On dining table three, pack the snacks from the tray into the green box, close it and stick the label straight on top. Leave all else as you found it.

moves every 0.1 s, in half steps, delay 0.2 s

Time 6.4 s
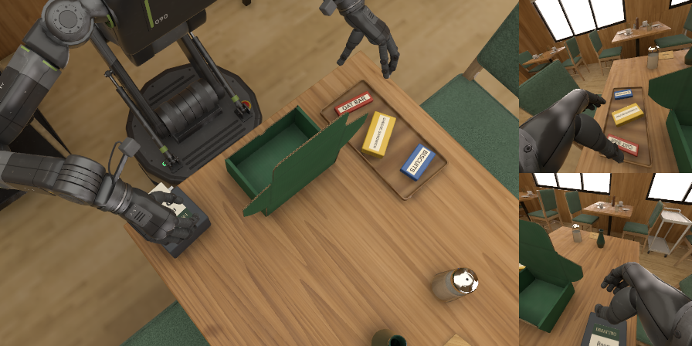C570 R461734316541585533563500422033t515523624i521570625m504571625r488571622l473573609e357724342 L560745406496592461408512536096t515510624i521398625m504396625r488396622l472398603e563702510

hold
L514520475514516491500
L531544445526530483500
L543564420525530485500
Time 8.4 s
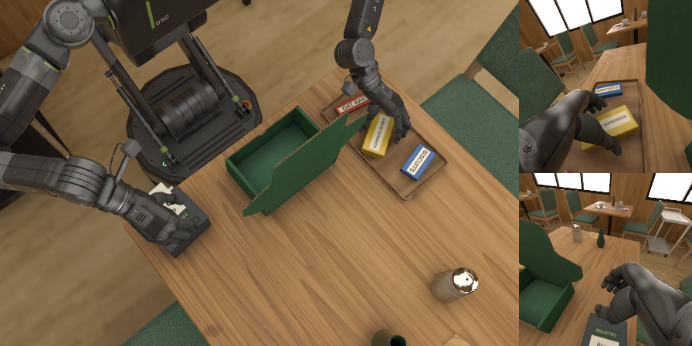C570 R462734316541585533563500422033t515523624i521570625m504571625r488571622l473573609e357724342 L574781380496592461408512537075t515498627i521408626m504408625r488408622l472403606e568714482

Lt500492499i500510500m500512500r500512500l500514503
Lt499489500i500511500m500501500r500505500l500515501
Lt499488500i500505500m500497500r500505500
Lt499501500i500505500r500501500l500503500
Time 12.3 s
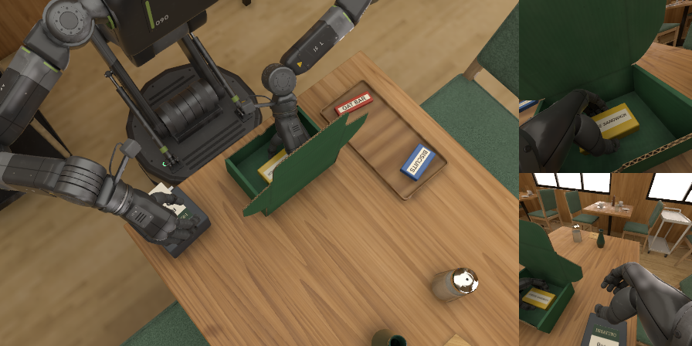C570 R461734316541585533563500422033t515523624i521570625m504571625r488571622l473573609e357723342 L512782358478592468438512577056t516492624i521422625m504422625r487423621l472423609e561718447

L508444510t500502500i500497500m500497500r500497500l500497500e509462514
L523422526501498499500t500505500i500493500m500493500r500492500l500493500e517442532
L540416545503496497500t500505500i500491500m500490500r500489500l501490500e523438556
L557422562504494498500t499502500e525442579
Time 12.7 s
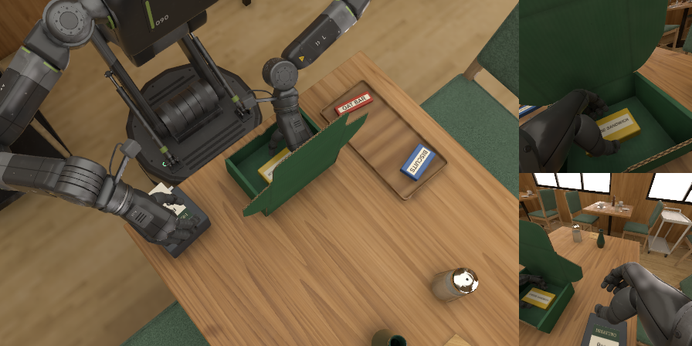C570 R461734316541585533563500422033t515523624i521570625m504571625r488571622l473573609e357723342 L514774360478592468437512577062t516495624i521418625m504419625r487419621l472419609e562712450

L567432572504494498500t499499500e523450597
L576452577504494498500l500497499e518464605
L585468579504492498500l499498499e513476614
L593484573506492497500
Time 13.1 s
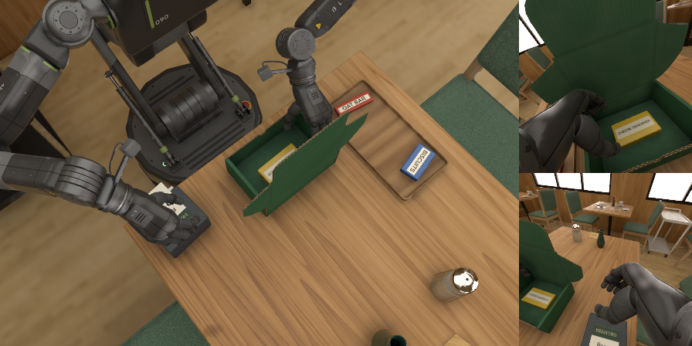C570 R461734316541585533563500422033t515523624i521570625m504571625r488571622l473573609e357723342 L524762371480593469435511575071t515497624i521411625m504411625r487411621l473411609e566704462

L601496564506492497500
L609506550507492498500
L613510533504492498500
L617512511506492497500e496498529
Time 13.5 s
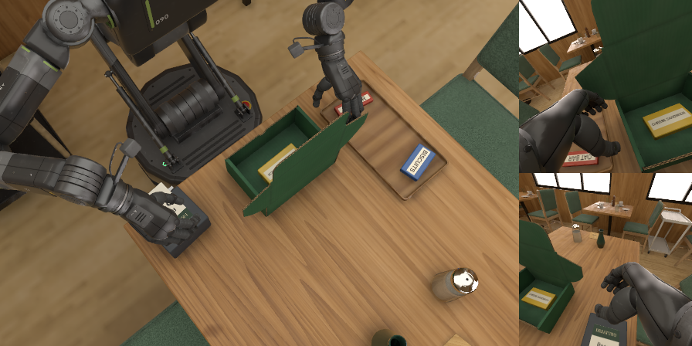C570 R461734316541585533563500422033t515523624i521570625m504571625r488571622l473573609e357723342 L543759384484594471431510572070t515496624i521411625m504411625r487411621l473412610e568701484

L617516496506492497500e499496504
L615514474506492497500e503494476
L610516462504492498500e505498456
L602518447503492497500e505498435
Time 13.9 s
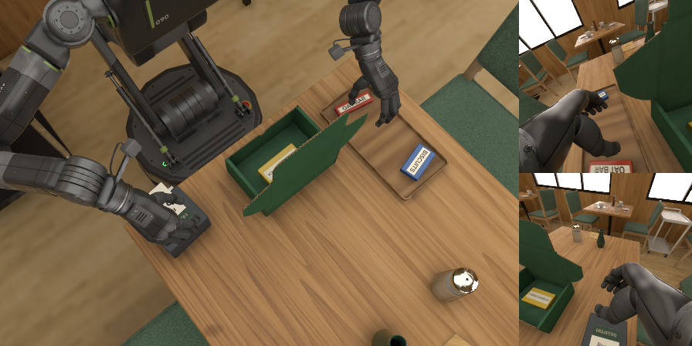C570 R462734316541585533563500422033t515523624i521570625m504571625r488571622l473573609e357723342 L569763385486596474427508568070t515496624i521411625m504411625r487411621l473412610e567702491

L595520437504492496500
L586526429504492496500
L577534424504492496500
L559538432503492497500
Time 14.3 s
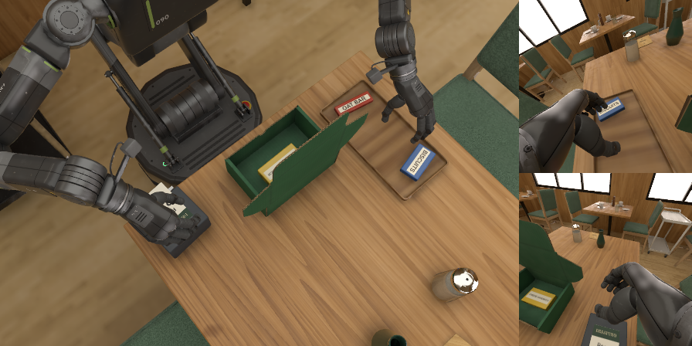C570 R462734316541585533563500422033t515523624i521570625m504571625r488571622l473573609e357723342 L586766375489597477424507565070t515496624i521411625m504411625r487411621l473412610e568701481

L538534446503494497500e489520423
L517520469e491508457
L505506488
hold
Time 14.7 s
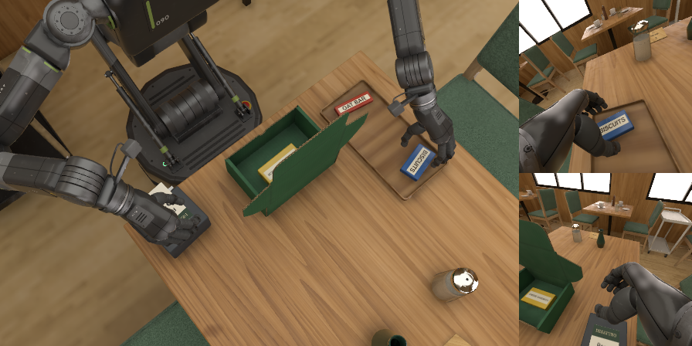C570 R462734316541585533563500422033t515523624i521570625m504571625r488571622l473573609e357723342 L597773362491597479422506562070t515496624i521411625m504411625r487411621l473412610e566705464

hold
hold
L499516501t500499500r500503500l499500500
L497532500t500494500i500503500m500502500
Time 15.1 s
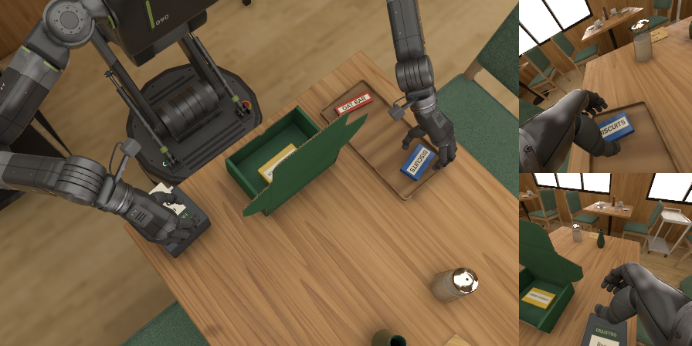C570 R461734316541585533563500422033t515523624i521570625m504571625r488571622l473573609e357723342 L597774362491597478422507562070t515496624i521411625m504411625r487411621l473412610e566706462

L499540501t500497500i500502500l499499499
L500534500t500496500l500498499
L500528503t500491500i500505500m500504500r500501500
L499520501t500498500i500501500m500501500
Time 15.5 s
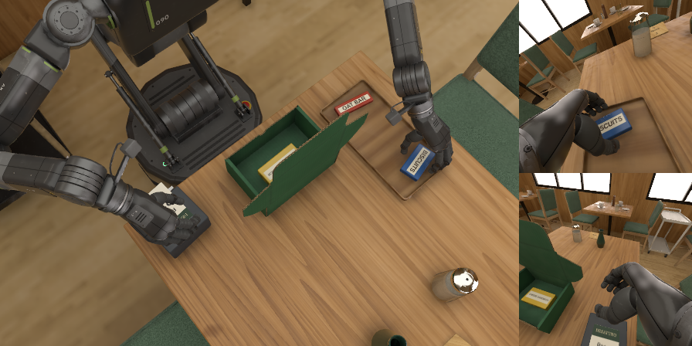C570 R462734316541585533563500422033t515523624i521570625m504571625r488571622l473573609e357723342 L597781361491597478422507562065t515492624i521413625m504412625r487413621l473415610e566709460

Lt500501500i500501500m500502500
L499502501t500505500
Lt500505500
Lt500505500
Lt500505500
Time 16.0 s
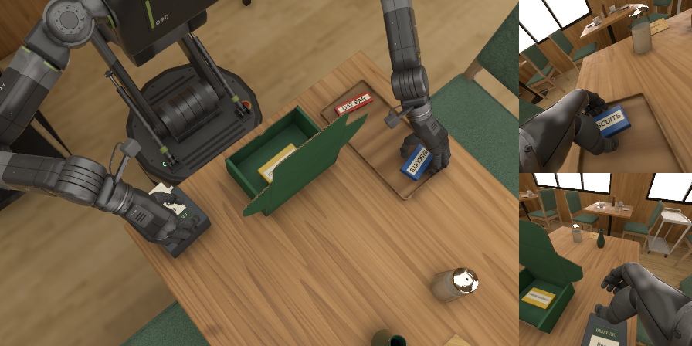C570 R461734316541585533563500422033t515523624i521570625m504571625r488571622l473573609e357723342 L597783361491597478422507562060t515489624i521415625m504415625r487414621l474416610e565711460

Lt500495500i500505500m500505500r500506500l499499499
Lt500489500i500511500m500511500r500511500l499505499
Lt500488500i500512500m500512500r500512500
Lt500493500i500507500m500507500r500507500l499504498
Li500500499m500499500r501500500l499503499
Lt500489498i500502499m500499499r500501500
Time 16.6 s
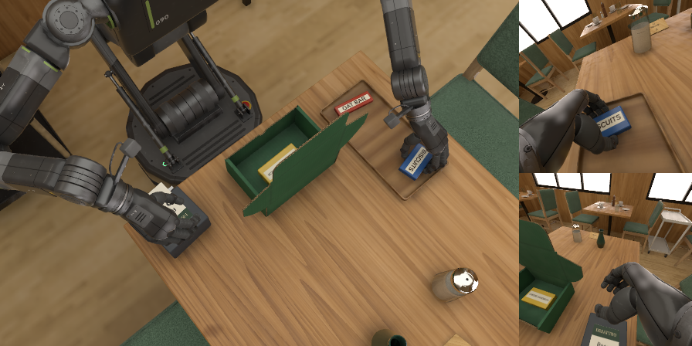C570 R461734316541585533563500422033t515523624i521570625m504571625r488571622l473573609e357723342 L597783361491597478422507562047t515485625i521423626m504423625r487423621l473421610e565711460

Lt500483497i500505499m500501499
Lt500485497i500507499
L497490506t500484497i500510499m500506499l500503500
L496466513
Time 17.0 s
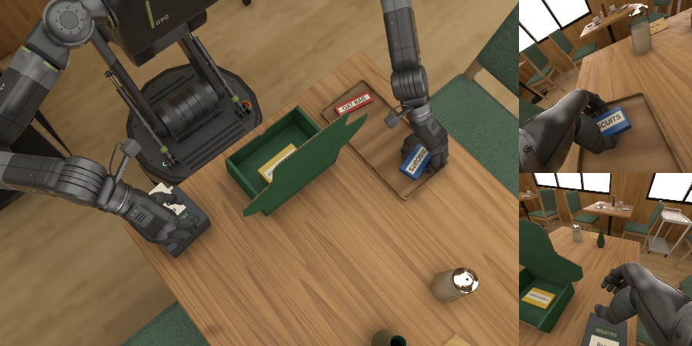C570 R461734316541585533563500422033t515523624i521570625m504571625r488571622l473573609e357723342 L597783361491597478422507562046t516483624i521422625m504422625r487423622l472423609e565711460

L486450536499502499500l501501500
L469450567499504499500r501503499e512464579
L448460588500506500500t499484498
L428464586499508501500
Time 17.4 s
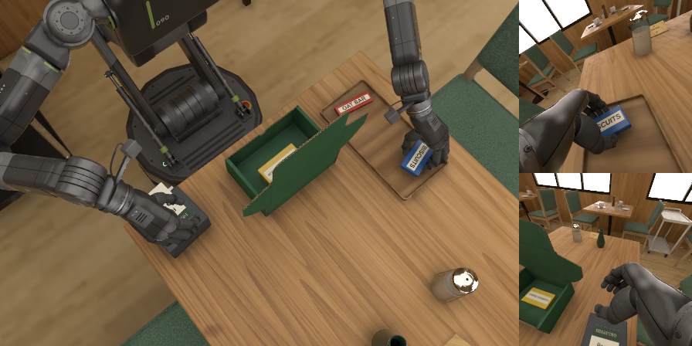C570 R462734316541585533563500422033t515523624i521570625m504571625r488571622l473573609e357723342 L596779364491597478422507562045t516483624i521423625m504423625r487424622l472425609e567708464

L413468572500508503500
L402470557501508501500e498488565
L396468543501508501500m501504499r500501500l499500500e497486545
L388466531501508501500e497486530
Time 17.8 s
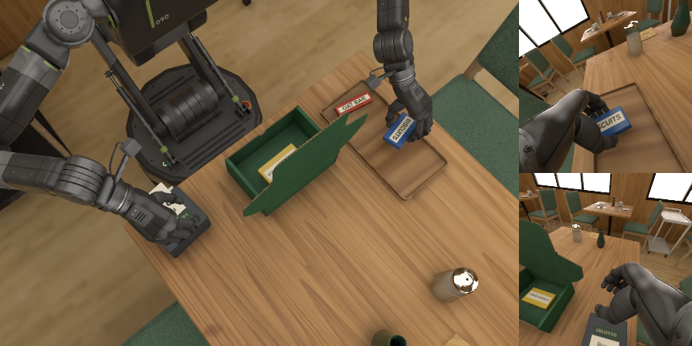C570 R462734316541585533563500422033t515523624i521570625m504571625r488571622l473573609e357723342 L583772379491597478424508565045t516484624i521424625m504424625r488424621l473424609e568704482

L386466516501508501500e499488504
L385464502500508500500e499484477
L386466486501508501500
L389466470501508501500
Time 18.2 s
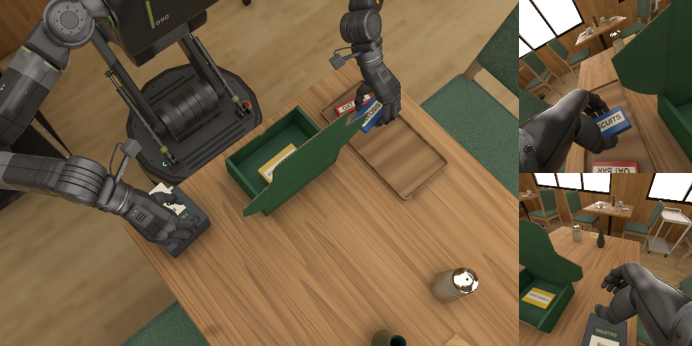C570 R462734316541585533563500422033t515523624i521570625m504571625r488571622l473573609e357724342 L560765386490597479428508569045t515484625i521424625m504424625r488424621l472424609e568701488

L393472454501508501500
L398482446500506500500e494484400
L402494436500508500500e484486386
L407508430500508500500e477494382
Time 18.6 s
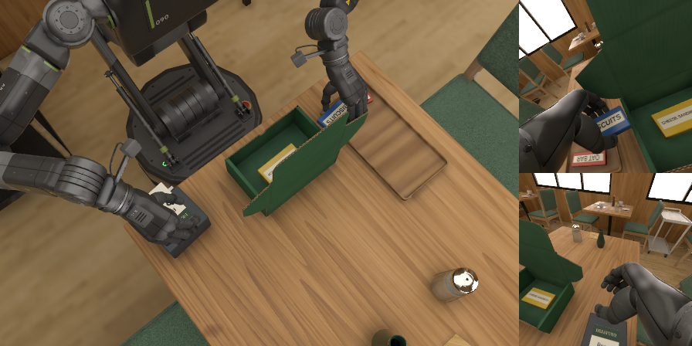C570 R462734316541585533563500422033t515523624i521570625m504571625r488571622l473573609e357724342 L539759380488597480432507573045t515484625i521424625m504424625r488424621l472424609e567698472

L416528429500508500500e472512385
L424548434499506501500e468528395
L434560445499506501500
L447562460
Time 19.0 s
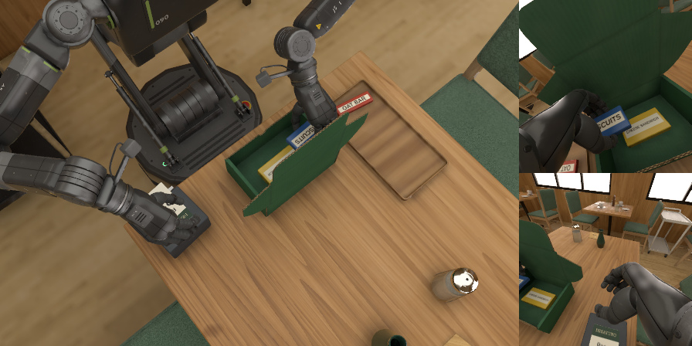C570 R461734316541585533563500422033t515523624i521570625m504571625r488571622l473573609e357723342 L522762366488597481435507576045t515484625i521424625m504424625r488423621l472424609e562699450

L466556478500504500500
L484548491
L496534499
L499518501
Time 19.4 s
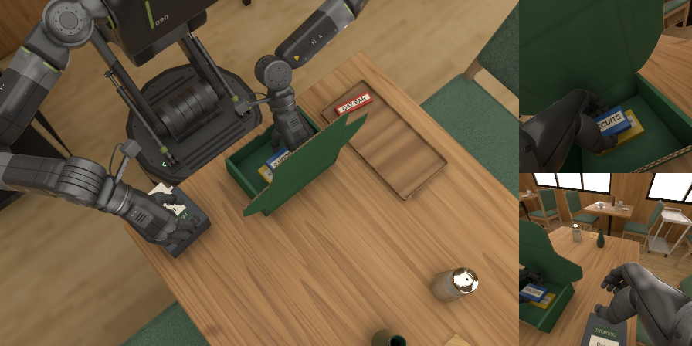C570 R461734316541585533563500422033t515523624i521570625m504571625r488571622l473573609e357723342 L512774359487597481437506578045t515484625i521424625m504424625r488423621l472424609e558707440

hold
hold
hold
Lt500492499i500504500m500502500r500501500l501500500
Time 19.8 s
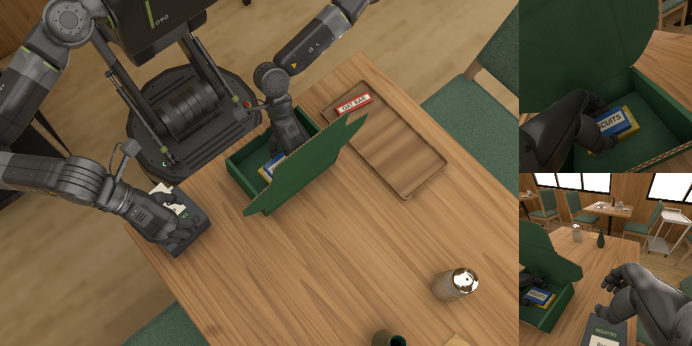C570 R461734316541585533563500422033t515523624i521570625m504571625r488571622l473573609e357723342 L512777358486597481438507578045t515484625i521424625m504424625r488424621l472424609e557709440

L500498503t501500500i500500501m500501500r500500501l500501500
Lt500501500i500499500m500499500r500499500l500499500
L502492504t500501500i500498500m500498500r500498500l499498500
L503472506t500502500i500498499m500497500r500497499l500497500e502478504
L509450508499500499500t500502500i500497500m500497500r500497500l500496500e505462510
L525438526501502496500t499507500i500494500m500493500r500493500l500491500e514452532
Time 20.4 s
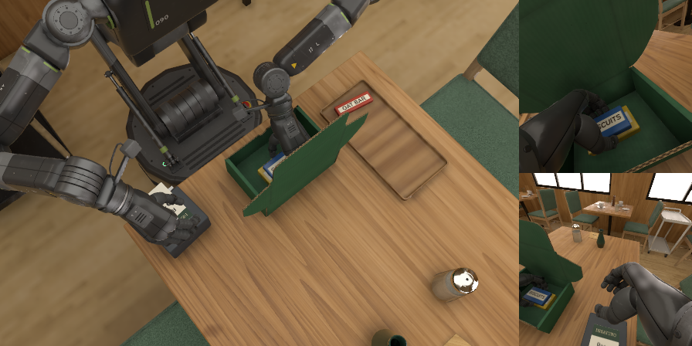C570 R461734316541585533563500422033t515523624i521570625m504571625r488571622l473573609e357723342 L512777359486597481438506578049t516486625i521422626m504422625r488422622l472422609e557709440

L548440546505504491500t499506500i500494500e523452556
L567442563509506487500t499504500m500496500e526450575
L573452571509508487500l500498500e526454588
L574464573511508485500
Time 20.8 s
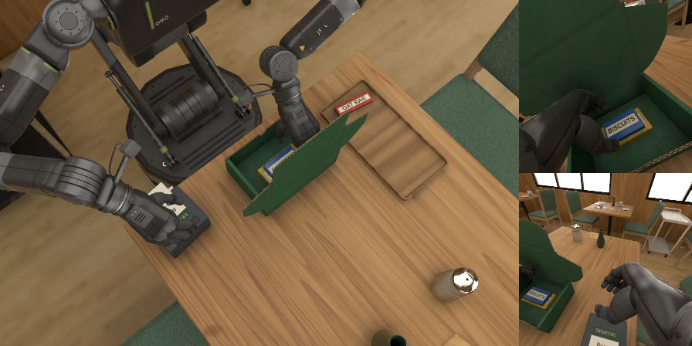C570 R461734316541585533563500422033t515523624i521570625m504571625r488571622l473573609e357724342 L520765366491598484440508579062t515492625i521415625m504415625r488415622l472413609e562698450

L577476575511508485500
L577496575511508485500
L579514574511508485500e515502594
L576532571509508487500e507510582
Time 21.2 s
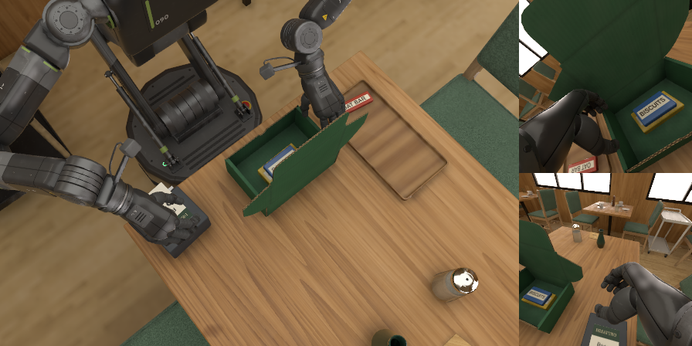C570 R461734316541585533563500422033t515523624i521570625m504571625r488571622l473573609e357723342 L535760380500600491445508583063t515492625i521415625m504415625r488415622l472412609e566694469

L573542569509508487500
L570550569511508488500
L567550566511506488500
L557538557508504488500
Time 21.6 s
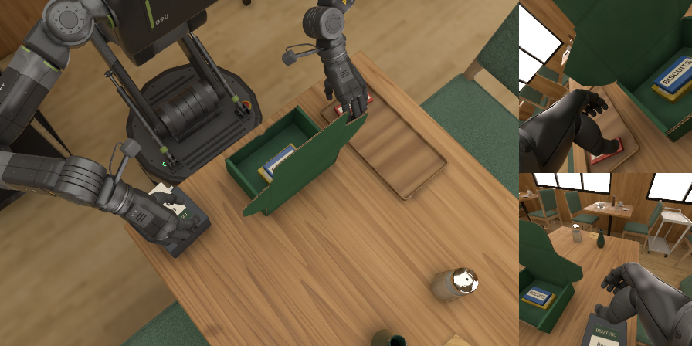C570 R461734316541585533563500422033t515523624i521570625m504571625r488571622l473573609e357723342 L550768393509600497450507587063t515492625i521415625m504415625r488415622l472412609e567697485

L545526546507504490500
L524514527
L511504512
hold
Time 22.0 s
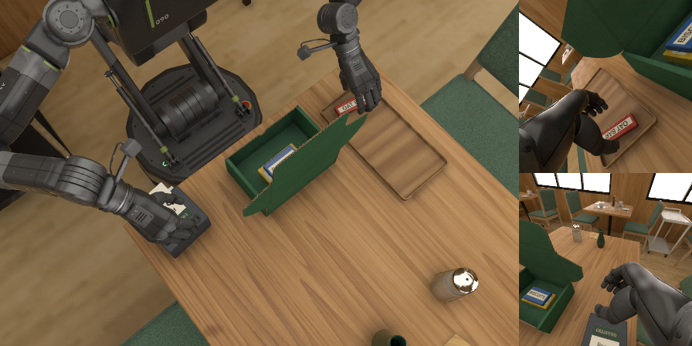C570 R462734316541585533563500422033t515523624i521570625m504571625r488571622l473573609e357723342 L560774402515599501453506588063t515492625i521415625m504415625r488415622l472412609e567701494

hold
hold
L500514503t500495500i500505500m500505500r500505500l501505500
L502530504t500490500l501510500e503508494
L502542504t500496500i500505500m500505500r500505500l500504500e504512493
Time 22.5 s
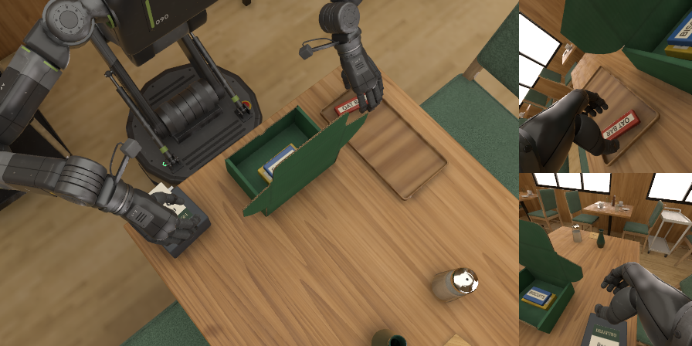C570 R462734316541585533563500422033t515523624i521570625m504571625r488571622l473573609e357723342 L560775403515599501453506588061t515491625i521415625m504416625r488415622l472413610e567701494

L502536504t500496500i500505500m500505500r500505500l500503500e502512491
L500528503t500501500i500501500m499500500l500502500
L500520503t500495500i500502500m500501500r500503500
L499510501t501489498i499505499m500503499
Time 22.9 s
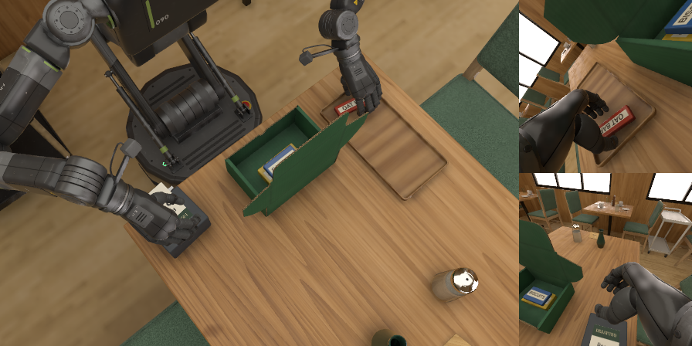C570 R462734316541585533563500422033t515523624i521570625m504571625r488571622l473573609e357724342 L560782403515599501453506588049t515485625i521421625m504422625r488421622l473419610e567703493

Lt502484497i499509499m500505499
Lt502484497i500508499m500505499
Lt500505501i500498501m500500501
Lt499512502
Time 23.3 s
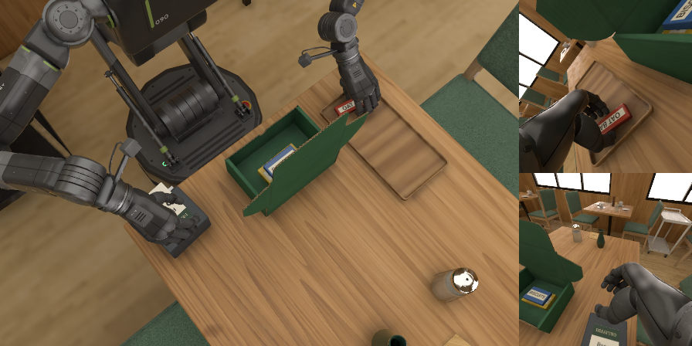C570 R461734316541585533563500422033t515523624i521570625m504571625r488571622l473573609e357723342 L560783403515599501453506588033t515474623i521428625m504425624r488423622l473422610e567704492

Lt499514502i500495501
Lt500512502i500498500
Lt501497501i500507500m500506500r500506500l499504500
Lt501489501i500513500m500512500r500511500l499509500
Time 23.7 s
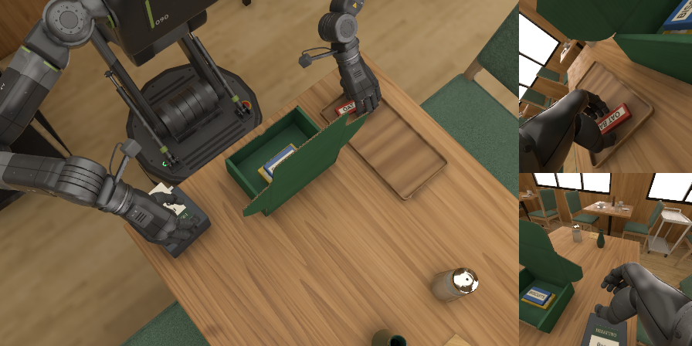C570 R461734316541585533563500422033t515523624i521570625m504571625r488571622l473573609e357723342 L560783403515599501453506588042t514481624i521423626m504424625r488423622l473422610e567704492

Lt501488500i500513500m500513500r500512500l500510500
Lt501495499i500502499m500501499l500508500
Lt502489497i500503498m500501498r500505500l500507500
Lt502483495i500506497m500502498r500503500
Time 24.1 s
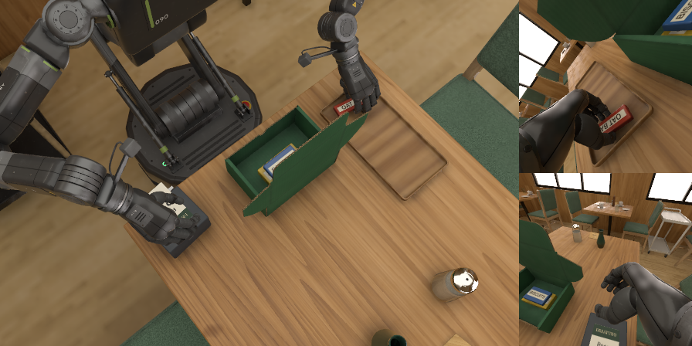C570 R461734316541585533563500422033t515523624i521570625m504571625r488571622l473573609e357723342 L560783403515599501453506588029t514478626i521434626m504434626r488434622l472431610e567704492

Lt502481495i500509498m500505499r500502499
Lr500503499
L499490501
L496466499
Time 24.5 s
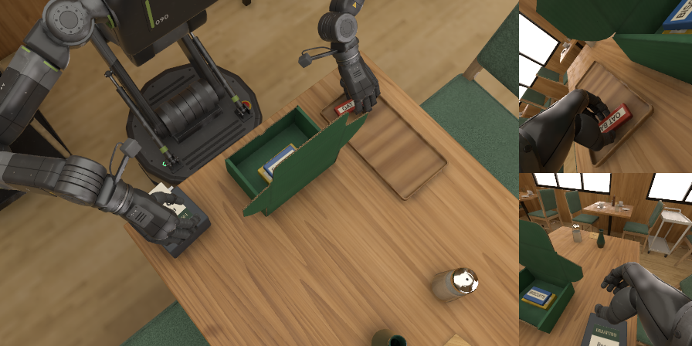C570 R461734316541585533563500422033t515523624i521570625m504571625r488571622l473573609e357724342 L560783403515599501453506588028t514475624i521433625m504433625r488436622l472436610e567704492

L484440485499498499500t501484496
L466422466499494499500e501462460
L445418450500492500500e502456432
L438422441500492500500e499452415
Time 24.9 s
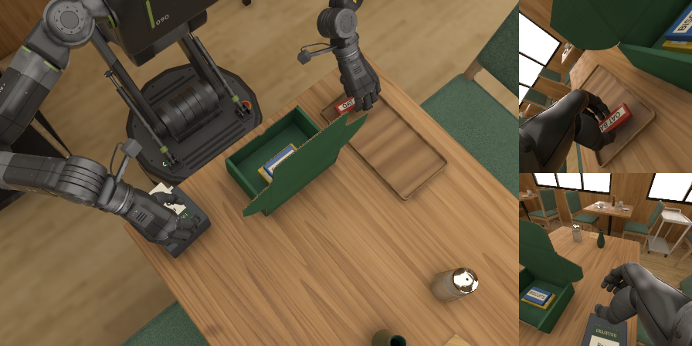C570 R462734316541585533563500422033t515523624i521570625m504571625r488571622l473573609e357724342 L557774400515599501452507587027t515475624i521433625m504433625r487437621l472436610e567701490

L430432437500492500500e491454400
L426444433500492500500e483456388
L421458429500492500500e477464382
L417472425500492500500e467476373
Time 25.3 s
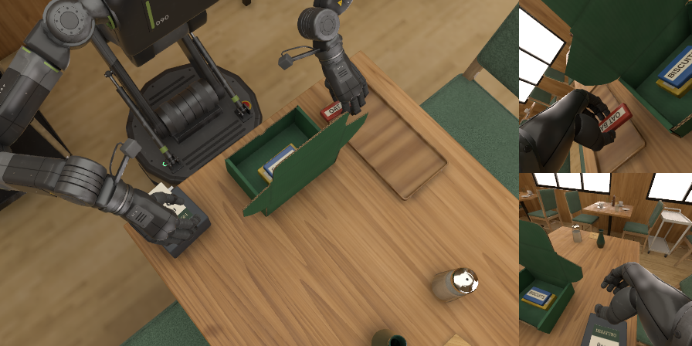C570 R462734316541585533563500422033t515523624i521570625m504571625r488571622l473573609e357724342 L546762390515599502447506585027t515475624i521433625m504433625r487437621l472436610e567694477

L417488425500492500500e460486375
L414506425500492500500e451500372
L418522426500492500500t500484497i499510498m500505498e449510384
L421536429499492501500e442524388
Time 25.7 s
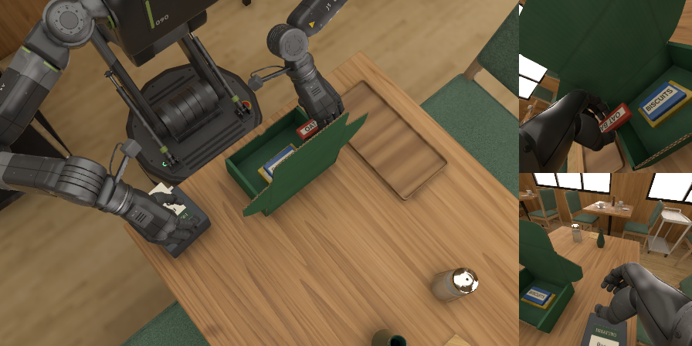C570 R461734316541585533563500422033t515523624i521570625m504571625r488571622l473573609e357724342 L528758373515599503442506581027t515475624i521433625m504433625r487437621l472436610e558688448

L432544438499492501500
L448552456
L467548470499496499500
L485544487t499484496i500510497m501505498
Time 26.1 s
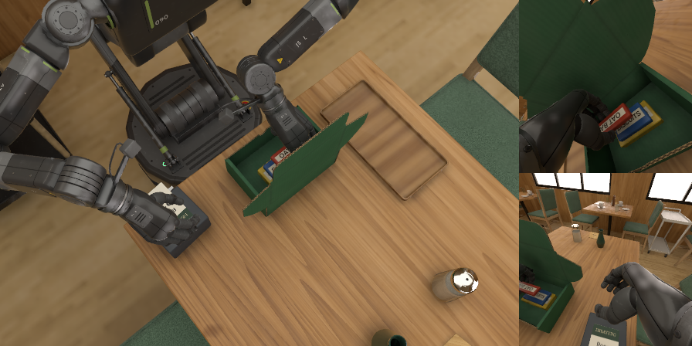C570 R461734316541585533563500422033t515523624i521570625m504571625r488571622l473573609e357723342 L515766362514599504438506579027t515475625i520433626m504433625r487437621l472436610e550692432

L494534497
hold
hold
hold
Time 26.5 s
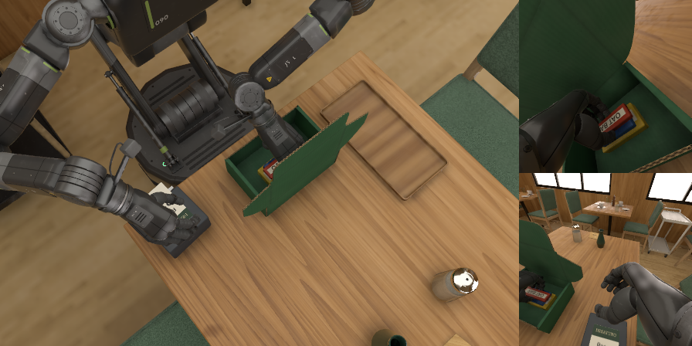C570 R461734316541585533563500422033t515523624i521570625m504571625r488571622l473573609e357723342 L512773359515599504437506578027t514475625i521433625m504433625r487437621l472436610e546699425

hold
Lt500492498i500504499m500503499r500501500
L502500504t501500500i500500501m500501500r500501500
Lt500501500i500499500m500499500r500499500l500499500
L502494504t500501500i500499500m500498500r500498500l500498500
L502474504t500502500i500498499m500497500r500496500l500497500e502482504
L503448508497500503500t500502500i500497500m500497500r500496500l500496500e508468515
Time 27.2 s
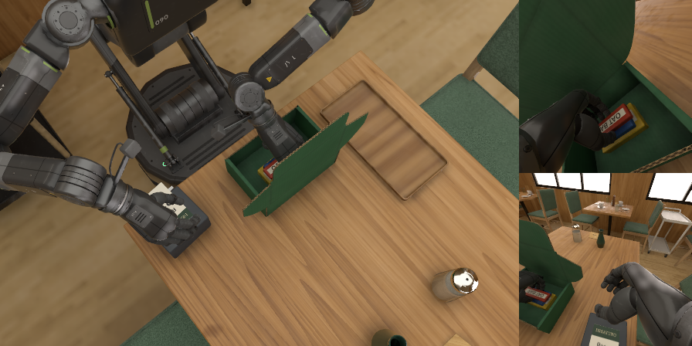C570 R461734316541585533563500422033t515523624i521570625m504571625r488571622l473573609e357723342 L512773359515599504437506578031t514477625i521432626m504432625r487437621l472436610e546699425

L513424528489500515500t500507500i500492500m500492500r500489500l501489500e537460555
L524418548482500526500t501506500i500493500m500494500r500489500l500489500e563468595
L528426555480502531500t501504500l500490499e568480610
L522444547484502526500t501500500e550494591
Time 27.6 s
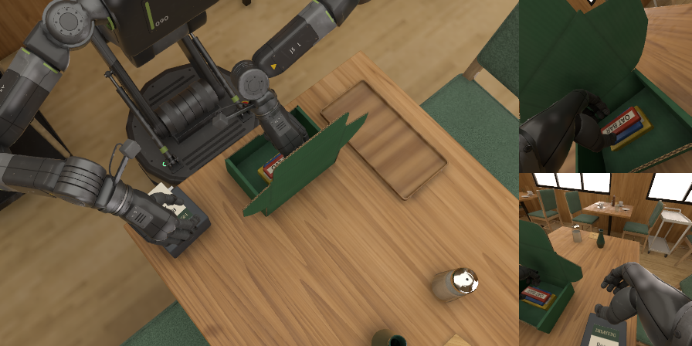C570 R461734316541585533563500422033t515523624i521570625m504571625r488571622l473573609e357724342 L514761362507600498437506577043t514483625i521425626m504425625r487427621l473426610e552692435

L511466526491502516500e525498553
L503486511496500507500e510498522
hold
hold
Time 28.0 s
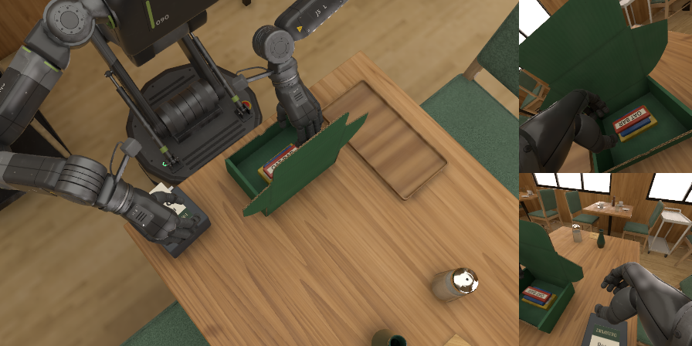C570 R462734316541585533563500422033t515523624i521570625m504571625r488571622l473573609e357724342 L517754368494599490437504578044t515483625i521424626m504424625r487423621l473421609e559691447

hold
hold
hold
L503498503
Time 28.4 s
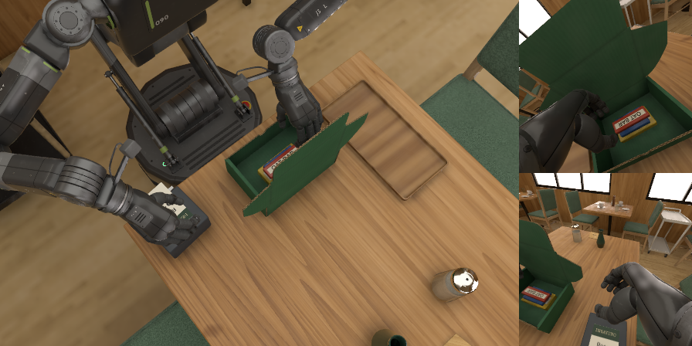C570 R461734316541585533563500422033t515523624i521570625m504571625r488571622l473573609e357723342 L517754368494599490437504578044t515483625i521424626m504424625r487423621l473421609e559691447

hold
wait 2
R500492503 L500494503e501508501
R499480504e504494501 L500480503499500499500e504526504
R499462504499500499500e507484504 L500464503e503532508
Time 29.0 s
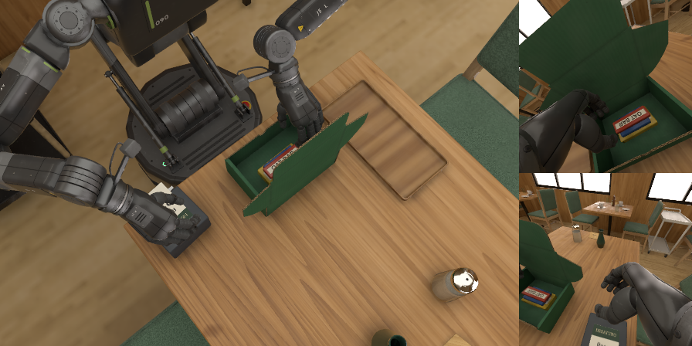C570 R461734316541585533563500422033t515523624i521570625m504571625r488571622l473573609e357723342 L517754368494599491437504578044t515483625i521424626m504424625r487423621l473421609e559691448

R499450504e509476505 L499450504e501526511
R500436503e513466504 L500438503e495514512
R500440503e513464504 L499442504e492506509
R500448503e512464505 L500450503e490498508
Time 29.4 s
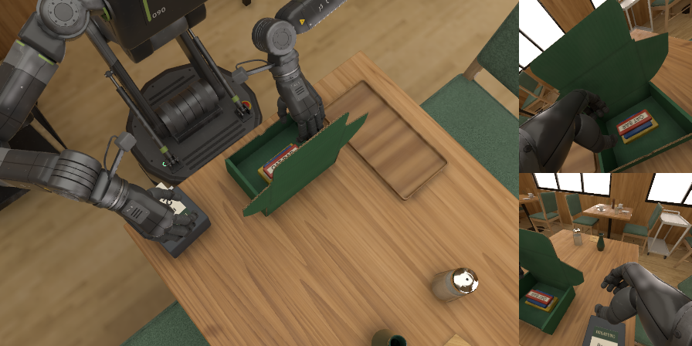C570 R461726316542585533563499422033t515523624i521570625m504571625r488571622l473573609e358720343 L517746368495599490437505578044t515483625i521423626m504424625r487423621l473421609e560695449

R500454503e509464505 L501454501e489492506
R501454501e509464505 L499454501e489492506
R501454501e507462507 L500456503e489490506
R500454503e507460507 L500456503e488490505
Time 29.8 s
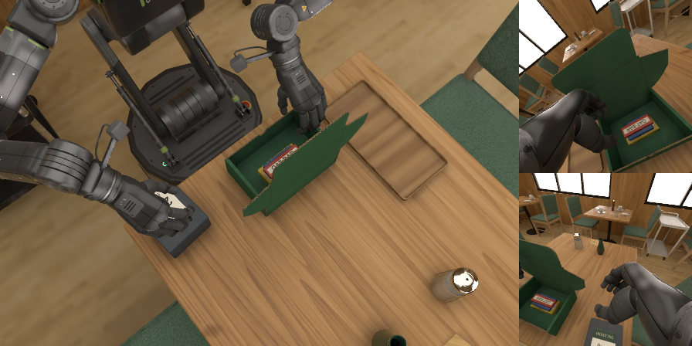C570 R461715316542585533563499422033t515523624i521570625m504571625r488571622l473573609e360712344 L517735368495599490437504578044t515483625i521423626m504424625r487423621l473421609e557695451

R500456503e507462507 L501456501e488494505
R501456501e509464505 L501456501e485500502
R501462501e509468505 L501464501e483508504
R501474501501500501500e507476507 L500476503e482520502
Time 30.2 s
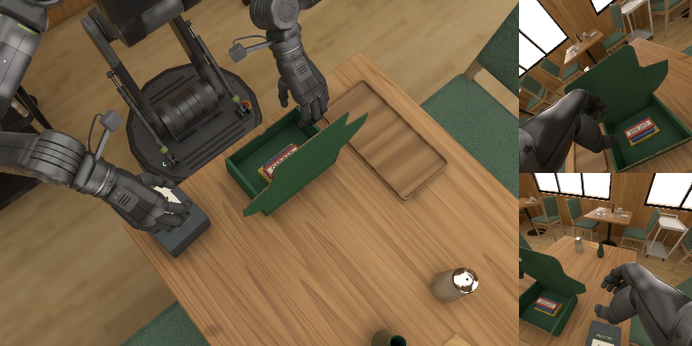C570 R461707316542585533563499423033t515523624i521570625m504571625r488571622l473573609e362704345 L517727368495599490437504578044t515483625i521423626m504424625r487423621l473421609e555693452

R502490504e504490504 Le484528499
Re504500501
L500500503500500500500
R500494503
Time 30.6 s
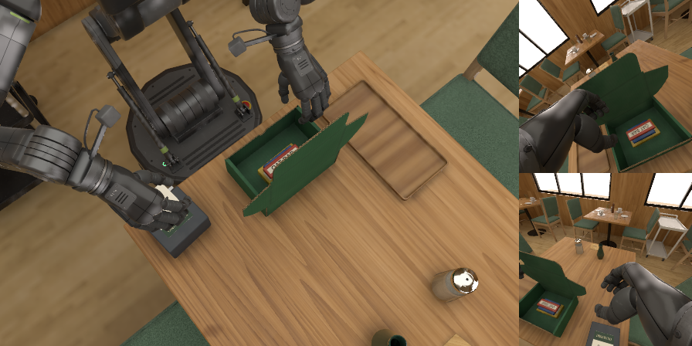C570 R461704316541585534563500422033t515523624i521570625m504571625r488571622l473573609e363701346 L517724368495599490437504578044t515483625i521423625m504424625r487423621l473421609e552696453

hold
L502496504t500496500i500502500m500502500r500501500l500503500
R513504504 L522496509496500504500t500494500i500505500m500505500r500505500l500506500
R530518506 L545494516492500512500i500505500
R553534510 L574496526487500520500t500494499i500503500m500501500r500504500
